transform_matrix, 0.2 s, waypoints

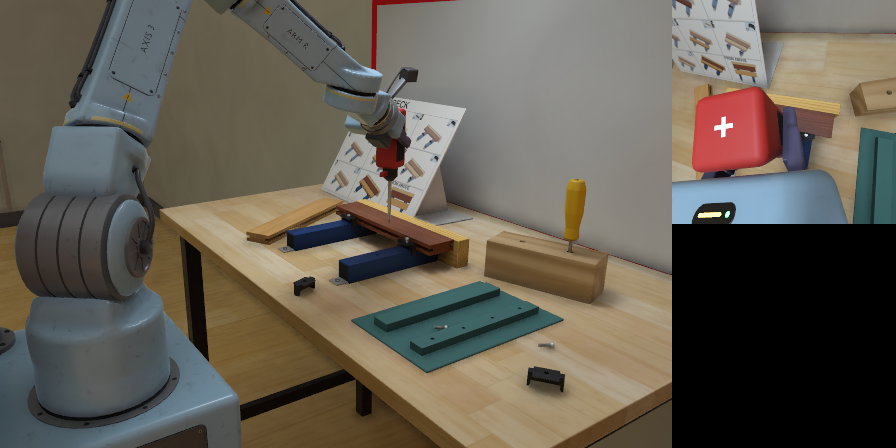R 656 188 238, 78 28 -56, 33 -94 -1, 41. Base. Camera -52 -665 431, 52 80 -31, 84 -55 0
matrix: 0.528 0.332 0.782 0.656 0.180 -0.943 0.279 0.188 0.830 -0.006 -0.558 0.238; gripper: 0.041
base: 0.000 0.000 0.000

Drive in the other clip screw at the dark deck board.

matrix: 0.528 0.331 0.782 0.656 0.178 -0.944 0.279 0.189 0.830 -0.008 -0.557 0.239; gripper: 0.032
